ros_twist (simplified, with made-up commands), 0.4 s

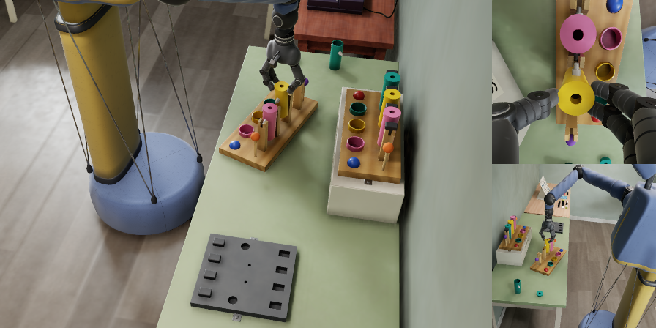R 687 -240 211, 1 6 -100, -97 26 1, 36, tips 0 -29 176, 15 31 178, -15 29 178. Base. Camera 999 -1730 1353, -20 68 -70, 96 28 1

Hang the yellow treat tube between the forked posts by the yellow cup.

twist: {linear: {x: 0.002, y: 0.012, z: -0.014}, angular: {x: 0.00, y: 0.00, z: 0.00}}
gripper: {position: 0.021}
thumb: {thumb_x: 0.000, thumb_y: 0.000, thumb_z: 0.000}
index: {index_x: 0.000, index_y: 0.000, index_z: 0.000}
middle: {middle_x: 0.000, middle_y: 0.000, middle_z: 0.000}
cmd_vel: {linear: {x: 0.000, y: 0.000}, angular: {z: 0.000}}
